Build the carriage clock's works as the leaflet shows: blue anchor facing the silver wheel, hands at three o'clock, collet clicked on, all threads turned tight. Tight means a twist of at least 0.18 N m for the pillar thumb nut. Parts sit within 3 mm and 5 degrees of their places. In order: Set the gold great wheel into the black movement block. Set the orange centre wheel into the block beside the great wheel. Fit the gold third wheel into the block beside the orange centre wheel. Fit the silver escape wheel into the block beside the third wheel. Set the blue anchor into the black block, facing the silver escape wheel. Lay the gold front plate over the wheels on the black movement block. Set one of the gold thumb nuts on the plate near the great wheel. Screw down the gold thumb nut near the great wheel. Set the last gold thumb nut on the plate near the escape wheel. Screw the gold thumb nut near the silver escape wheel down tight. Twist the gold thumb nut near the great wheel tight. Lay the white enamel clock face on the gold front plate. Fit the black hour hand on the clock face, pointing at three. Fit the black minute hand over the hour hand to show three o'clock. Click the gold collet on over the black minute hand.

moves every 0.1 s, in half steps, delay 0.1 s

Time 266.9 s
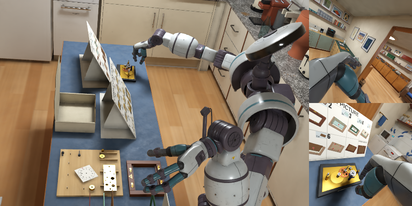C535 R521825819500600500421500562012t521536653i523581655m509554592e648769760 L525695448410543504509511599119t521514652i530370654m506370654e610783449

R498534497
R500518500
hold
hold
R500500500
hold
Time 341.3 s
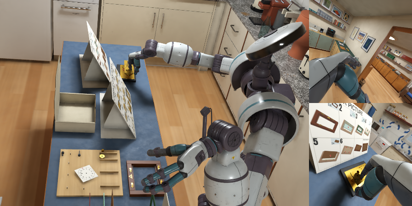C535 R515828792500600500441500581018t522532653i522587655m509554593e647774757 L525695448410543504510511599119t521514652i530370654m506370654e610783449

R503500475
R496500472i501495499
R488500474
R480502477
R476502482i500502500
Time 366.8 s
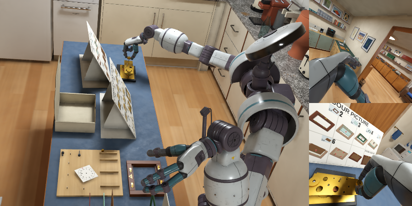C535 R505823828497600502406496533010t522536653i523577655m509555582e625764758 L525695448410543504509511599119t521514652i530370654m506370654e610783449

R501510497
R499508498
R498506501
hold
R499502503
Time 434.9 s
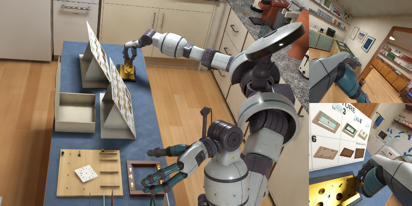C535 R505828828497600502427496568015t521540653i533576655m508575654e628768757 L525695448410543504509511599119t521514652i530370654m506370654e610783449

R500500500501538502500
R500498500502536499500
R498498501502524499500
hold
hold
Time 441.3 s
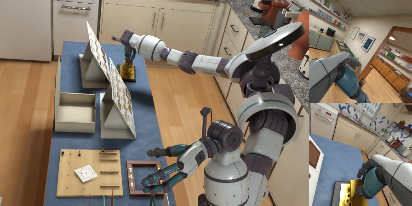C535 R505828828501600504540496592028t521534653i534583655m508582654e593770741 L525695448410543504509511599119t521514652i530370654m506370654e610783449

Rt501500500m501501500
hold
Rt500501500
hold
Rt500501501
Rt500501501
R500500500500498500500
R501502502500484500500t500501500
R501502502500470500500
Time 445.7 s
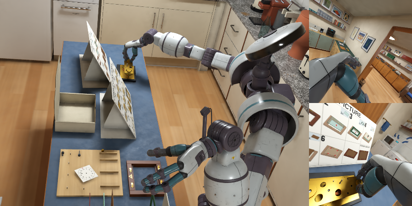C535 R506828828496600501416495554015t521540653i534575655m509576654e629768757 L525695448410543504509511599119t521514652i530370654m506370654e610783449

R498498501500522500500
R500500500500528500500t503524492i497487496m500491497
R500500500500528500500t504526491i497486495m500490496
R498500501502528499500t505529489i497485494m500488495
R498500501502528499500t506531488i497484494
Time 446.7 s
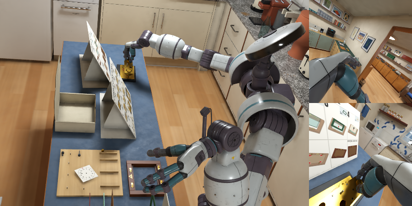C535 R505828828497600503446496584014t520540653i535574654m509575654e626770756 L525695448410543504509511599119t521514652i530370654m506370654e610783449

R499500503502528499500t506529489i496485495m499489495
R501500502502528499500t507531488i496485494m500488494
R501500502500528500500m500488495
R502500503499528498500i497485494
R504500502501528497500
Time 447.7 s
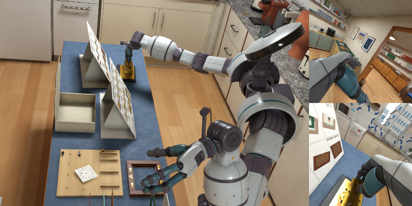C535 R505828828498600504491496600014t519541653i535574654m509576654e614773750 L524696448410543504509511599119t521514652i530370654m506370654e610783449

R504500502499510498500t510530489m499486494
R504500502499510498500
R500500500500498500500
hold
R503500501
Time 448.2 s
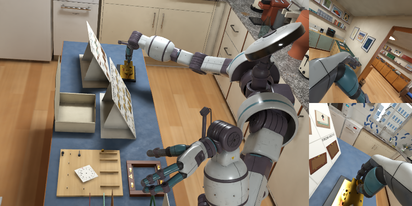C535 R505828828499600504497496600014t519540653i535573654m509576654e611773749 L525696448410543504509511599119t521514652i530370654m506370654e610783449

hold
hold
R504502502502510499500
R507502503502516499500
R506502501501514497500t510531488
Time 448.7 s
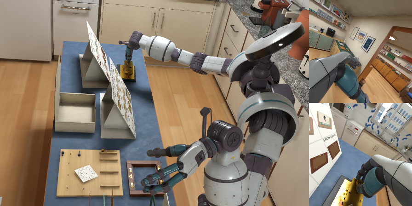C535 R505828828498600504498496600014t520540653i535573654m509576654e611774749 L525695448410543504509511599119t521514652i530370654m506370654e610783449

R506502501499506498500
hold
hold
R506502501500510500500
R504502502500518500500
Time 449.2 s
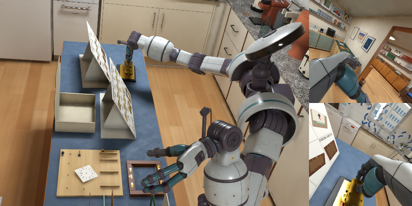C535 R505828828499600504503496600014t520540653i535574654m509576654e610774748 L525696448410543504509511599119t521514652i530370654m506370654e610783449

Ri496484494
R503506501501506497500
Rt502525490i498490496m500491495
R499514503i498490496m500492496
Rt500520491
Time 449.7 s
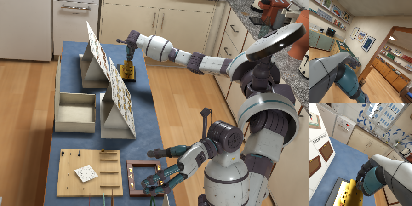C535 R506826828499600505511495599001t524549651i534570653m509571653e607773747 L525696448410543504509511599119t521514652i530370654m506370654e610783449

R499504503500500500500
hold
hold
hold
R500502500500500500500
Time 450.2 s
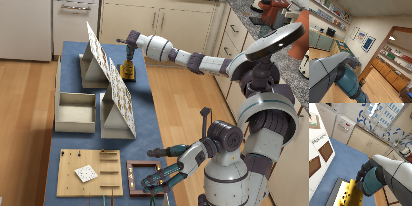C535 R506826828499600505512495599001t524549651i534570653m509571653e607773747 L525695448410543504509511599119t521514652i530370654m506370654e610783449

hold
hold
hold
R500500500
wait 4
Rt500517493i498491497m499493496
Rt499505498i499499499m500500498
Rt497491502i500509501m500508501
Rt497484503i501513502m501511502
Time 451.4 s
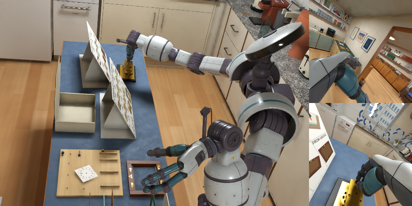C535 R506826828499600505512495599002t524549651i534570653m508571653e608773747 L525695448410543504509511599119t521514652i530370654m506370654e610783449

Rt497482503i500513502m501511503
Rt498484502i500506501m500505501
Rt500496500
Rt501501500
hold
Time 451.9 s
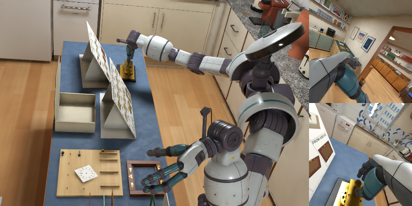C535 R506826828499600505512495599033t520530654i534583655m509583655e608773747 L525695448410543504509511599119t521514652i530370654m506370654e610783449

hold
R498482501499498498500
R498462501
R498446497502490499500
R501450490504480500500
R502466485504470500500
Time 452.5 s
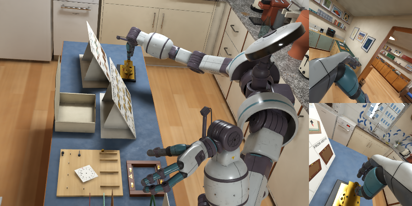C535 R505820828499600505509495600030t521533654i534583655m509583654e608771749 L525695448410543504509511599119t521514652i530370654m506370654e610783449

R501484483503464501500
R501496483504462500500
R498496482504460500500
R499496479504460502500
R500494481504460502500e557482523
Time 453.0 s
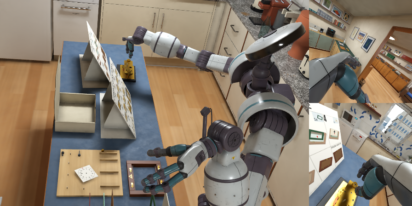C535 R505815824498600509478490597030t521533654i534583655m509583654e622771754 L525695448410543504510511599119t521514652i530370654m506370654e610783449

R503496482504460502500e556478524
R501496483504460500500
R501500483504460500500
R498496482504460502500
R501494483504460502500
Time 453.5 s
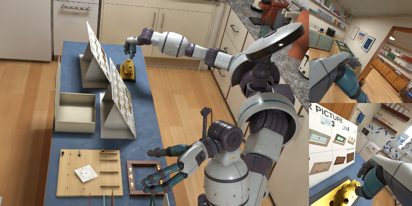C535 R505814818494599513442486580030t521533654i534583655m509583654e637765760 L525695448410543504510511599119t521514652i530370654m506370654e610783449

R501494483503460501500
R501496483503460501500
R501498483503460501500
R501500483502460499500
R499498484499462498500
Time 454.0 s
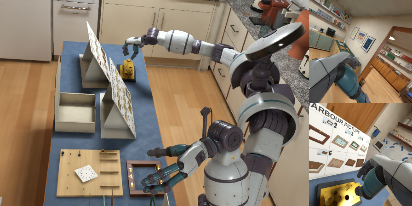C535 R505813814490598514420483557030t521533654i534583655m509583654e644759763 L525695448410543504510511599119t521514652i530370654m506370654e610783449

R499500484498462497500
R499502484498460497500
R500502486497460495500
R499502487495460496500
R497502485495460496500
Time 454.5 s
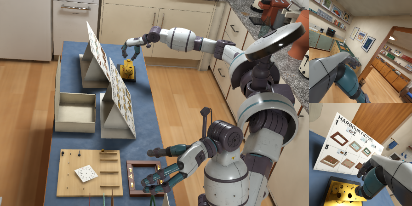C535 R505813809489599510404487526030t521533654i534583655m509583654e645754765 L525695448410543504509511599119t521514652i530370654m506370654e610783449

R499504484497460495500
R499502484497462495500
R499502484497462495500
R499502484497460495500
R499502484497460492500
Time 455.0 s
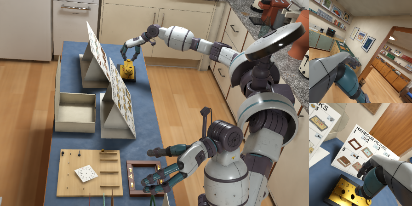C535 R505813804490599504401491491030t521533654i534583655m509583654e638759763 L525695448410543504509511599119t521514652i530370654m506370654e610783449

R499504484497462492500
R497504485497462492500
R499504484497462492500
R497504485498464494500
R500516488498476497500
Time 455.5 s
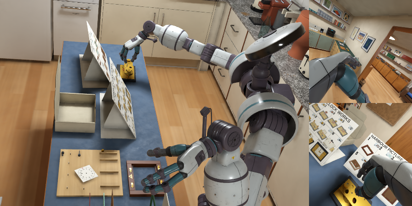C535 R505814800495600499410495457030t521533654i534583655m509583654e625762759 L525695448410543504509511599119t521514652i530370654m506370654e610783449

R500526493498486497500
R501522497
hold
hold
hold
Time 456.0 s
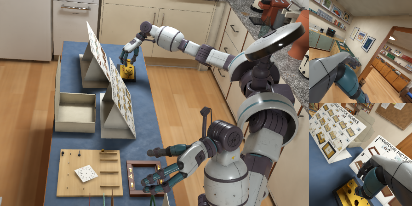C535 R505818798497600498416496446030t521533654i534583655m509583654e619763757 L525695448410543504509511599119t521514652i530370654m506370654e610783449

R510514486500502500500
R519526474
R518536476500502500500
R509534487
R503534493
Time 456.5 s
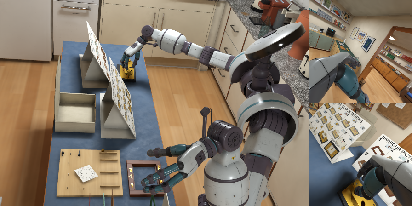C535 R508824794497600498415496447030t521533654i534583655m509583654e626766757 L525695448410543504509511599119t521514652i530370654m506370654e610783449

R498530497
R497516499
R500506500
hold
hold
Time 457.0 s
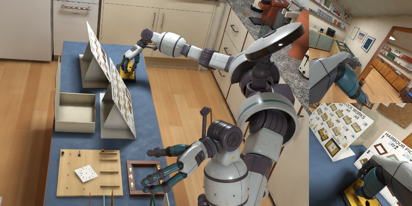C535 R508828794497600498415496447030t522533654i534583655m509583654e625768756 L525695448410543504509511599119t521514652i530370654m506370654e610783449

Rt500503500i500497500m500498500
Rt500506500i500493500m500495500
Rt500506500
Rt500506500i500493500m500495500
Rt500505500i500498500m500495500
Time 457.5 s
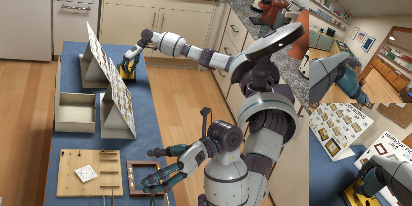C535 R508828794497600498415496447020t522538654i534577655m509578655e625768756 L525695448410543504509511599119t521514652i530370654m506370654e610783449

Rt500502499i500497499m500499500
Rt501512496i499492497m500495497
Rt502523492i498487496m499490495
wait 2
Rt502522493i497488496
Rm500490496
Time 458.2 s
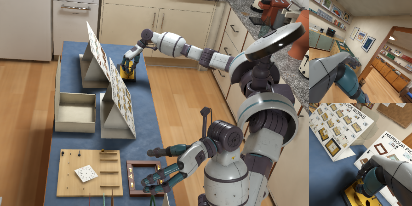C535 R508828794497600498415496447015t521540653i534575655m508576654e625768756 L525695448410543504509511599119t521514652i530370654m506370654e610783449

Rt503523492i497487495
R500500500500502500500t503524492
R500500500500512500500e517492508
R498500501500522500500t503525491i498486495m500489495
R500500500500528500500t503526491
R500502500500530500500t504529490i497485495m499487495
R498500501501530502500t506530489m499486494
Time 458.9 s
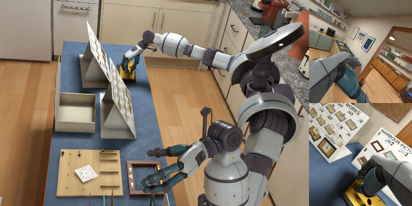C535 R508828793497600498407497463015t519540653i534574654m509577654e632766759 L525695448410543504509511599119t521514652i530370654m506370654e610783449

R498500501499528503500t507527490i497487495m499487494
R498500501498528501500t508530489i497485495m499487494
R498500501500528500500
R498500501501522502500
R498500501501516502500i497485494
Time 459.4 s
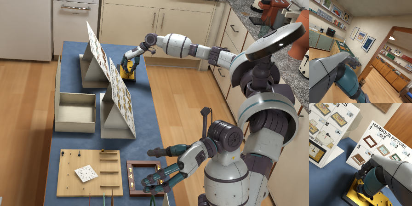C535 R508828793497600499401497484014t518541653i534574655m508575654e638764760 L525695448410543504509511599119t521514652i530370654m506370654e610783449

R497500502500512500500
R497500502500510500500t510530489
R497500502500510500500
R498500501501510502500
R498500501501510502500
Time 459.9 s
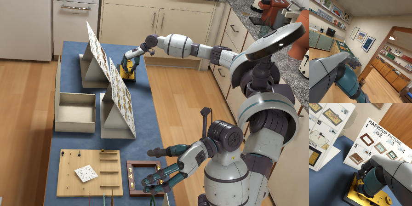C535 R508828793497600499400497494013t517541653i535573654m508575653e641763761 L525695448410543504509511599119t521514652i530370654m506370654e610783449

R500500500500500500500t512530488
hold
hold
R497500499
hold
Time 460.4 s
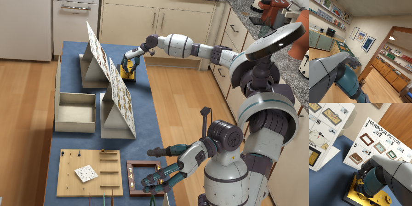C535 R508828793496600500400496494013t519541653i535574654m508575653e642762762 L525695448410543504509511599119t521514652i530370654m506370654e610783449

hold
R497500499500504500500t512530489i495484494
R496498500500508500500
R496496500500508500500
hold
hold
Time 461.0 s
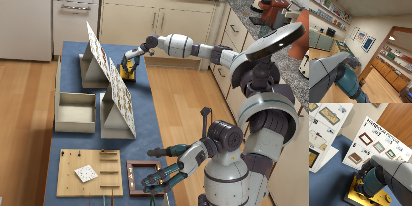C535 R508828793497600500400497498014t519540653i534574655m508575653e642762762 L525695448410543504509511599119t521514652i530370654m506370654e610783449

R500500500500500500500
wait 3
Rt512529490i497484494m500490496
Rt506514496i498492497m500495498
Rt499500500i499500500m500499500
Rt500499500i500501500m500501500
hold
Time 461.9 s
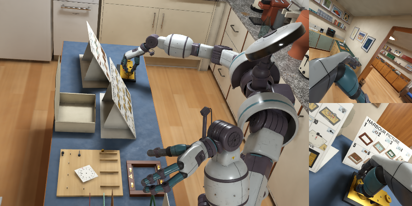C535 R508828793496600500400496497016t519539653i534575655m507575654e642762762 L525695448410543504509511599119t521514652i530370654m506370654e610783449

Rt501500500i500501500m500501500
Rt501499500i500501500m500502500
Rt501495500i499506500m500506500
Rt502492499i499509499m501510500
Rt502494499i499507499
Rt502498500i500502500m501503501
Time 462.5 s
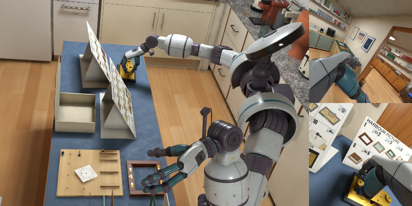C535 R508828793497600500400497498028t520534653i533582655m508582654e642762762 L525695448410543504509511599119t521514652i530370654m506370654e610783449

Rm501499501
Rm501498500
hold
Rm500499500
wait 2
R498496501
R497492502500504500500
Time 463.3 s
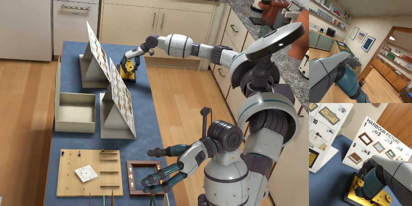C535 R508828793497600500400497498032t521532653i533584655m509584655e642762762 L525695448410543504509511599119t521514652i530370654m506370654e610783449

R498492501500516500500
R499496498501528502500
R500498500501534502500
R500496500499536503500
R499498498498536501500
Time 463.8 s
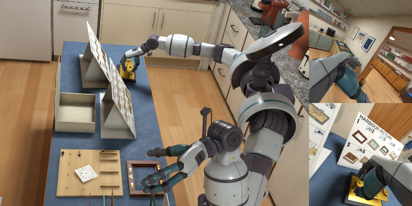C535 R507827794496600501402496518032t521532653i533584655m509584655e644759763 L525695448410543504509511599119t521514652i530370654m506370654e610783449

R501502497500536500500
R500500500502536499500
R500500500500536500500
R499500498500536500500
R499504498500536500500
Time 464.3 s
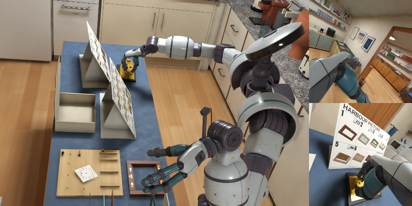C535 R508827794496600501413496549032t521532653i533584655m509584655e646759763 L525695448410543504509511599119t521514652i530370654m506370654e610783449

R499504498500536500500
R500504500502534499500
R498500501502522499500
hold
R500500500
